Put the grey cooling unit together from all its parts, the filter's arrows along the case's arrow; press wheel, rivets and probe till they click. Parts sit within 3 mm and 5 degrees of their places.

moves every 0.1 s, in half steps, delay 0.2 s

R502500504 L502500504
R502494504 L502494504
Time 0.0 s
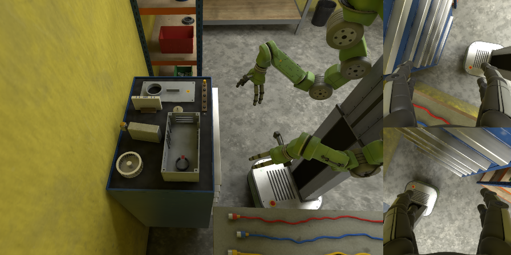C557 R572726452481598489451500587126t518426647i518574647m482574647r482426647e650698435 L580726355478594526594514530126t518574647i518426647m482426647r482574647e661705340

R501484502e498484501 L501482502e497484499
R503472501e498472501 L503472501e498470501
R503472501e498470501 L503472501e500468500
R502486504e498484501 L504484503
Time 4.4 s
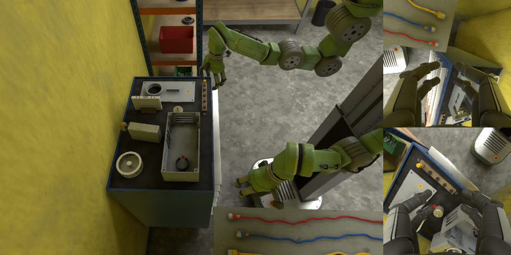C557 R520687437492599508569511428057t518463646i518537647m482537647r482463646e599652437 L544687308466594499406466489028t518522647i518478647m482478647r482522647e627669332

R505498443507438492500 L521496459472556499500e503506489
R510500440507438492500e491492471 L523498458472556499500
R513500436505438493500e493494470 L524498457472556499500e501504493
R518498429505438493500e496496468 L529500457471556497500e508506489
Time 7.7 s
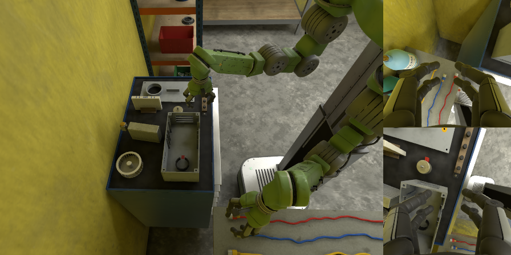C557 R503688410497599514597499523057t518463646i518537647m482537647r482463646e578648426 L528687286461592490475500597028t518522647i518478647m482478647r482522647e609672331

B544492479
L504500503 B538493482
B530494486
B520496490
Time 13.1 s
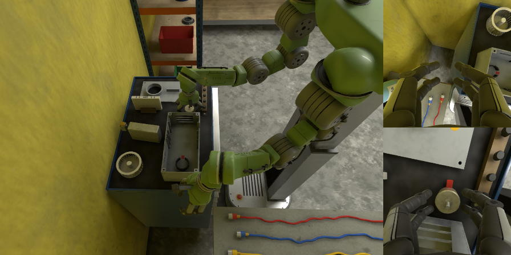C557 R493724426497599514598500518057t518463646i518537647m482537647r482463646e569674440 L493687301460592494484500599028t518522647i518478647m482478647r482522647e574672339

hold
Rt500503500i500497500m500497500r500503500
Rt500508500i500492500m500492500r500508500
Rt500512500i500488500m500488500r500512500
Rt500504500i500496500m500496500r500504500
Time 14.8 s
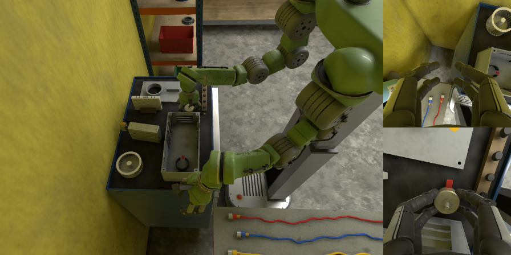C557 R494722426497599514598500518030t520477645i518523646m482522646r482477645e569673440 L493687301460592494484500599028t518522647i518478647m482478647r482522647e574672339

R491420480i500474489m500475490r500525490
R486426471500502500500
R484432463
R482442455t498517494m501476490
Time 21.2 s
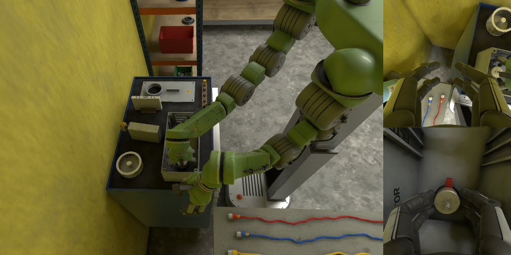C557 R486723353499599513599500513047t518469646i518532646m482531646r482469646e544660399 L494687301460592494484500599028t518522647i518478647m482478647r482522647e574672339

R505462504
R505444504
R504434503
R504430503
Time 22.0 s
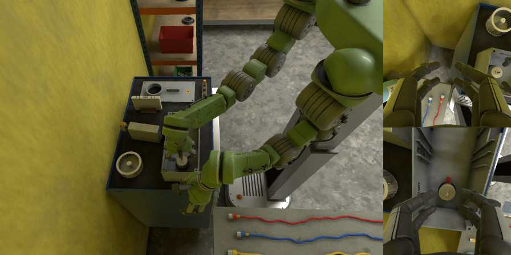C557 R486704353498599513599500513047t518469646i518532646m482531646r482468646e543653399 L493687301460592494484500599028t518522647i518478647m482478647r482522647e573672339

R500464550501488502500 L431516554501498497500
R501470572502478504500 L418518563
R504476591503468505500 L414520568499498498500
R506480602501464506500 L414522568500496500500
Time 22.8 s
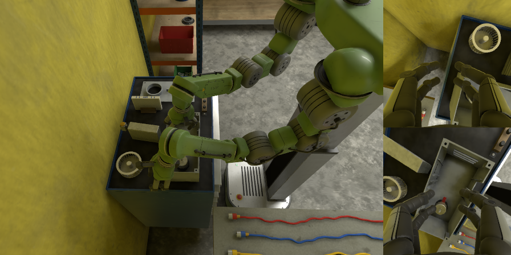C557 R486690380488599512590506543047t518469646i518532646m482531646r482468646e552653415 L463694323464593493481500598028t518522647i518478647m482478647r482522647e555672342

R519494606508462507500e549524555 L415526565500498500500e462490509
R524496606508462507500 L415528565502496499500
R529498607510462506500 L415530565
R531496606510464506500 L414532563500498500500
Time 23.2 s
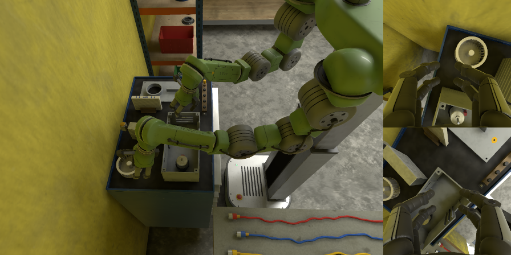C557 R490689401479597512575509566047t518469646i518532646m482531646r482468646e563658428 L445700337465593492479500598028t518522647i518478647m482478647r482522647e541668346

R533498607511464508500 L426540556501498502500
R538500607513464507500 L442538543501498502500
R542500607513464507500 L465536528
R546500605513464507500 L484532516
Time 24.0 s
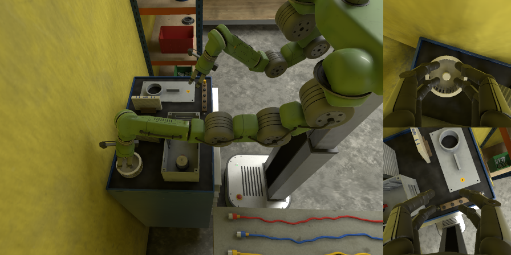C557 R504687443463592510532503595047t518469646i518532646m482531646r482468646e590672447 L424713351467594492477500597028t518522647i518478647m482478647r482522647e522660354

R515504531
R508504514502500499500
hold
hold
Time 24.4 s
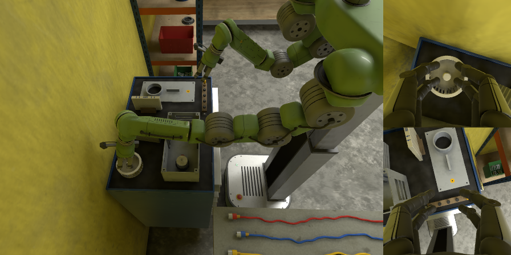C557 R509687452460591510526500597047t518469646i518532646m482531646r482468646e598673448 L424713351467594492477500597028t518522647i518478647m482478647r482522647e522660353

hold
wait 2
R501502502
L501500502
R501502502
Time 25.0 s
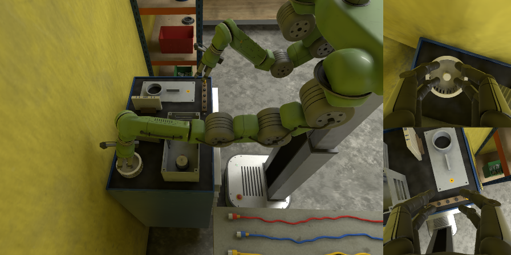C557 R509687452461591511526499597047t518469646i518532646m482531646r482468646e598673448 L424713351467594492477500597028t518522647i518478647m482478647r482522647e522660353

hold
hold
L502508504e500490496
L502518504e498494496
L502530504
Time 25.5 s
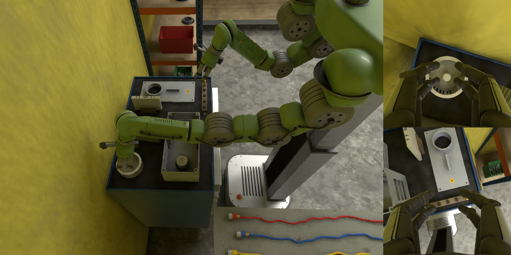C557 R509688452461591511526499597047t518469646i518532646m482531646r482468646e598673448 L424713351467594492477500597028t518522647i518478647m482478647r482522647e522660353

L503536501
L503528501
L503518501
L504510503
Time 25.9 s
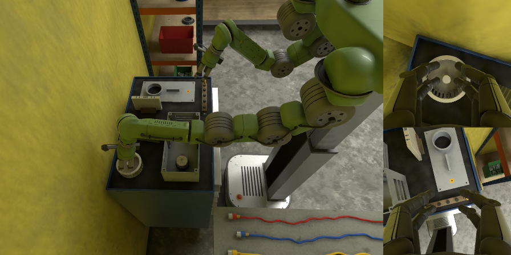C557 R509688452461591511526499597047t518469646i518532646m482531646r482468646e598673448 L424719351467594492477500597028t518522647i518478647m482478647r482522647e522660353

L504504503
hold
hold
Lt500498500i500503500m500503500r500497500
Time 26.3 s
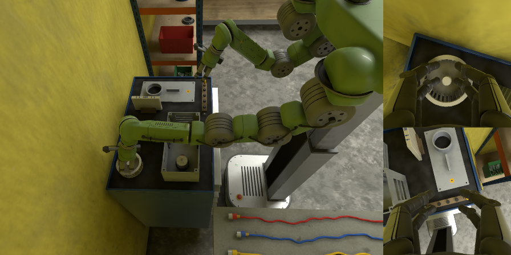C557 R509688452461591511526499597047t518469646i518532646m482531646r482468646e598673448 L424721351466594492477500597027t519521647i518478647m482478647r482522647e523661353

Lt500495500i500505500m500505500r500495500
Li500505500m500505500r500495500
Lt500496500i500505500m500505500r500495500
Lt500485494i500523490m500523490r500477490
Lt500471484i500541474m500542474r500458474
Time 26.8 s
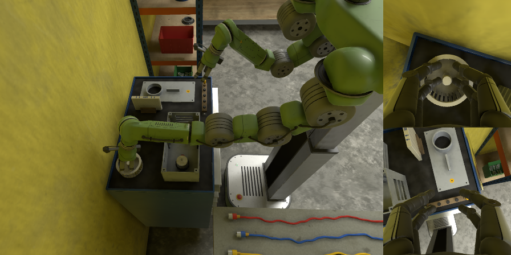C557 R509688452461591511526499597047t518469646i518532646m482531646r482468646e598673448 L424721351467594492477500597018t519517646i518482647m482482647r482518647e523661353

L502496504t500471481i500540470m500546467r500454467
L502486504t500508504i500488506m500501501r500499501
L504472503500498500500
L510452501499492498500
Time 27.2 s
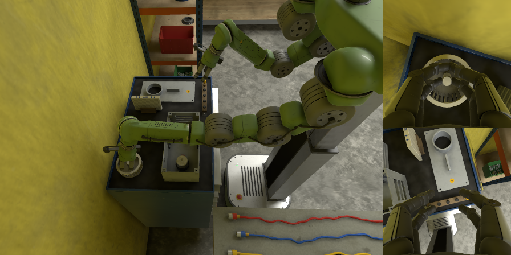C557 R509688452461591511526499597047t518469646i518532646m482531646r482468646e598673448 L424721351467594492477500597000t519507642i518497640m482485646r482515646e522661353

L514438501496488497500
L524430503496486497500m500504499
L534430504496484497500r500496499
L549436505495482496500m500505499
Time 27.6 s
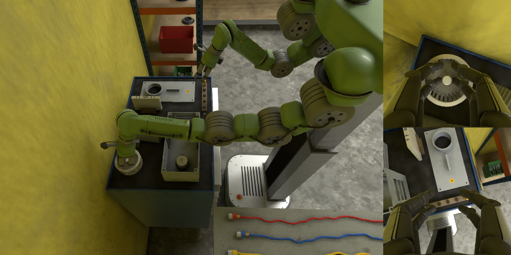C557 R509688452461591511526499597047t518469646i518532646m482531646r482468646e598673448 L426711351468594489471501596013t519515647i518485647m482482648r482517648e523659354

L557444505495482496500m500505498r500495498
L566452505495482496500
L574458505494482494500m500505498r500494498
L586462508493480495500m500506498r500494498
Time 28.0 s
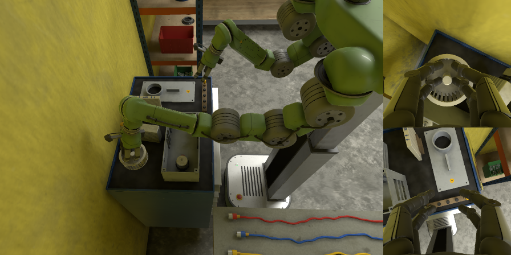C557 R509688452461591511526499597047t518469646i518532646m482531646r482468646e598673448 L436699351471594483460504592014t519515647i518485647m482483648r482517648e528658356

L595468507493478495500
L602474508493476495500r500493498
L607478508493476495500m500507498
L609484507493476495500m500507497r500493497
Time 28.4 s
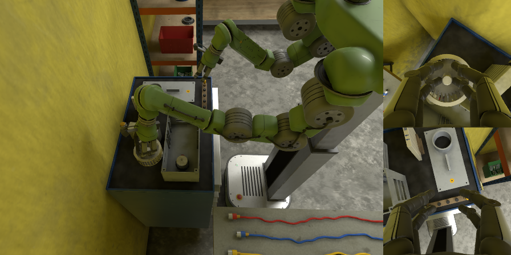C557 R509688452461591511526499597047t518469646i518532646m482531646r482468646e598673448 L453692352476594476448509585014t519515647i518485647m482483647r482517647e538660357

L604490507493478495500m500508497r500492497
L588500507493482495500
L567512506495486496500
L540520506m500508497
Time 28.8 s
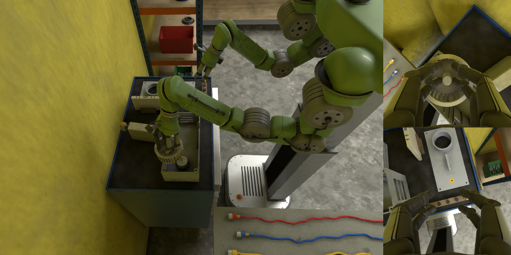C557 R509688452461591511526499597047t518469646i518532646m482531646r482468646e598673448 L475689352482593468435513575014t519515647i518485647m482483647r482517647e553661358

L518522504498496496500m500509497r500491497
L506516503
L504508503
Lm500510497r500490497
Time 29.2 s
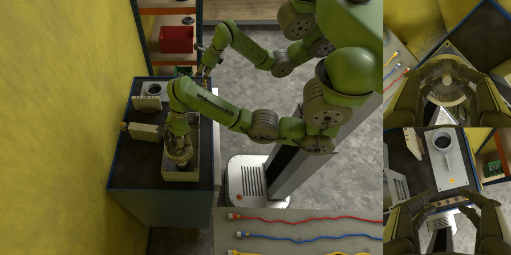C557 R509688452461591511526499597047t518469646i518532646m482531646r482468646e598673448 L482692353485593466432516572014t519515647i518485647m482483647r482517647e560663358

hold
Lm500510496r500490496
hold
Lm500511496r500489496
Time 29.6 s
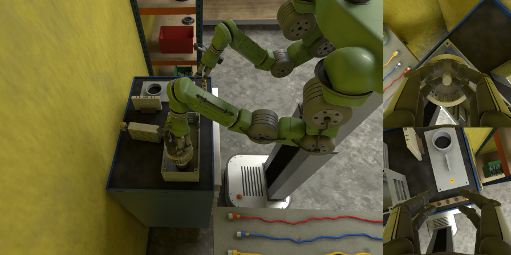C557 R509688452461591511526499597047t518469646i518532646m482531646r482468646e598673448 L482693353486593466432516571014t519515647i518485647m482483647r482517647e560663358

L504510503
L505522504499500503500
L505540504498500505500r500488496
L507550505
L506544503m500512496
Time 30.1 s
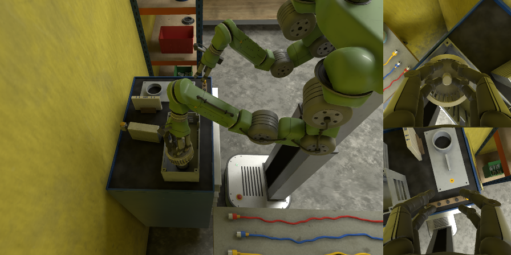C557 R509688452461591511526499597047t518469646i518532646m482531646r482468646e598673448 L482695353485593465432516571014t519515647i518485647m482484647r482517647e561665358

L504528503498500501500
L501516502r500487496
L502510504
L503504501m500513495
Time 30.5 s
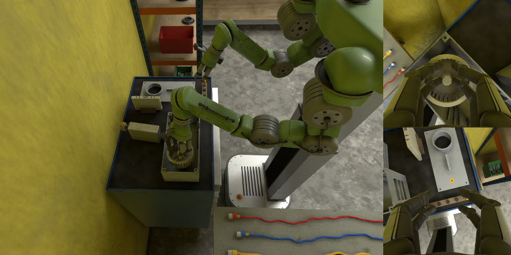C557 R509688452461591511526499597047t518469646i518532646m482531646r482468646e598673448 L482703353483592465431515571014t519515647i518485647m482484647r482516647e563671357

L504502500r500487495
L506502499
L506502499501502502500m500514495
L508502498506500506500r500486495
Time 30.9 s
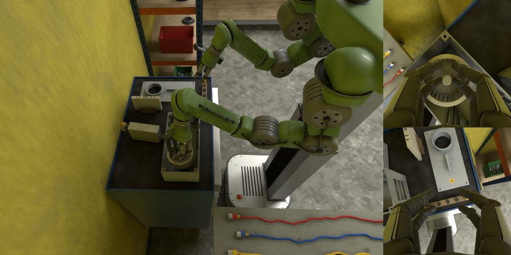C557 R509688452461591511526499597047t518469646i518532646m482531646r482468646e598673448 L483705353483592464431515571014t519515647i518485647m482484647r482516647e564672357

L509502495511500512500
L509502495515500515500
L507502496515500515500m500515495
L506502499509500509500m500515494r500486494
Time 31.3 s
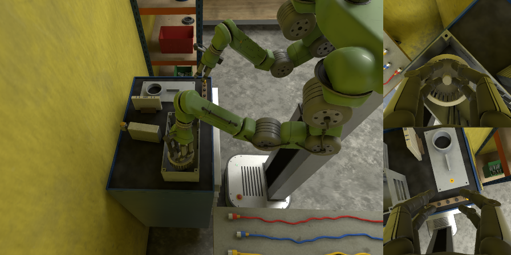C557 R509688452461591511526499597047t518469646i518532646m482531646r482468646e598673448 L483706352479592468431509572014t519515647i518485647m482484647r482516647e567674356

hold
Lr500485494
L502498504500500500500m500516494
L502498504
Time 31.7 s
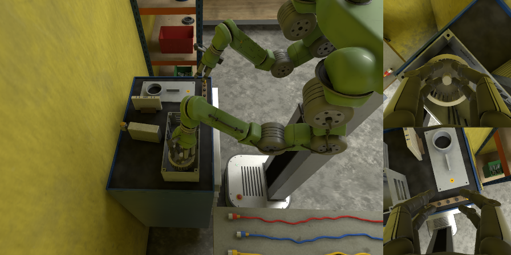C557 R509688451461591511526499597047t518469646i518532646m482531646r482468646e598673448 L484706351473593475431499572014t519515647i518485647m482484647r482516647e571678354

hold
Lt500503500i500497500m500513494r500488495
L501504502t500509500i500492500m500507495r500494495
L501508502m500505495r500496495
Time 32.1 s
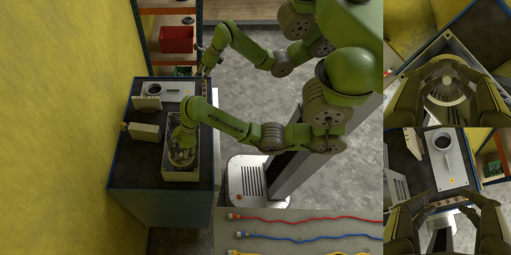C557 R509688452461591511526499597047t518469646i518532646m482531646r482468646e598673448 L484706351473593475431499572014t519515647i518485647m482484647r482516647e571677354

L502510504m500504496r500497496
L502508504i500496500m500503497r500497497
Lt500503501i500496500m500501499r500498499
Li500496500m500500499r500499500
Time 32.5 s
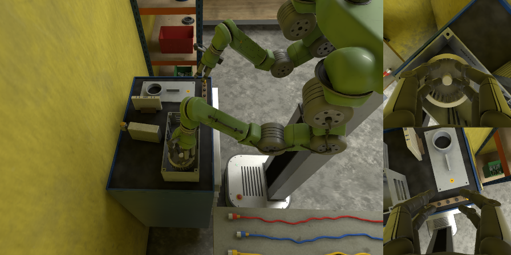C557 R509688452461591511526499597047t518469646i518532646m482531646r482468646e598673448 L484708351473593475431499572027t518522646i518479646m482484644r482517644e571678354

Lt500503500m500499500r500501500
Lt500502500i500499500m500498501r500502501
L503500501t500501500i500501500m500497502r500503502
Lt500499500m500495502r500505502
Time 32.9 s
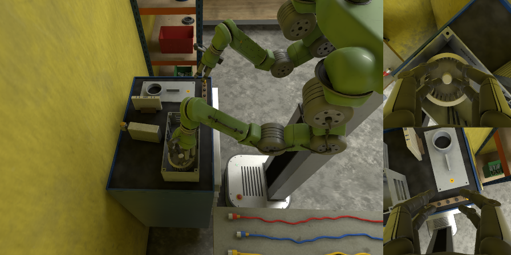C557 R509688452461591511526499597047t518469646i518532646m482531646r482468646e598673448 L484708352473593475431499572033t518525647i518475646m482483644r482518644e571678354

Lm500496502r500504502
Lm500497501
Lt500499500m500498501
hold
hold
